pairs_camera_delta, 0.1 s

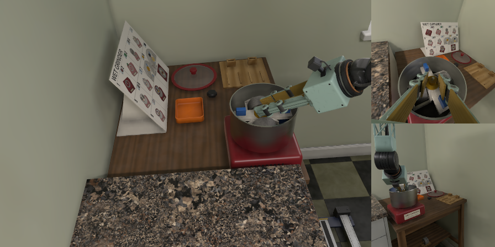R 240 -53 949, -60 21 77, 52 -62 58, 35. Camera 850, -10 -72 -69

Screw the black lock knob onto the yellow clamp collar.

position x=-3 y=-24 z=-23
